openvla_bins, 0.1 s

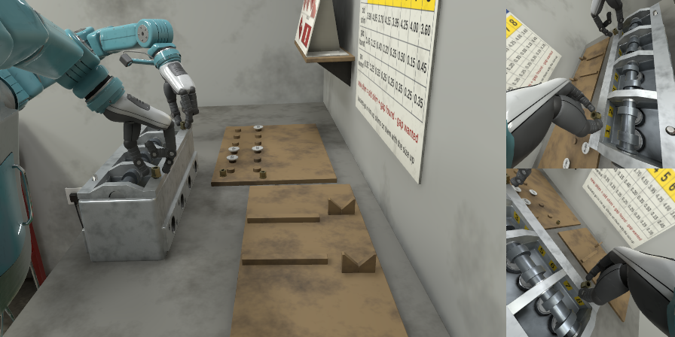R -172 -2 766, 4 93 37, 97 -12 20, 10, tips 15 29 124, 16 65 126, 6 43 74. L -165 -111 1033, 4 92 39, -69 -26 68, 9, tips 16 -30 124, 15 -65 125, 6 -43 74. Base. Camera 430, -4 -93 -38

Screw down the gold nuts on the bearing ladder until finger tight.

128 128 128 126 95 114 26 128 128 128 128 128 128 128 128 128 128 128 128 127 94 114 25 128 128 128 128 128 128 128 128 128 128 128 128
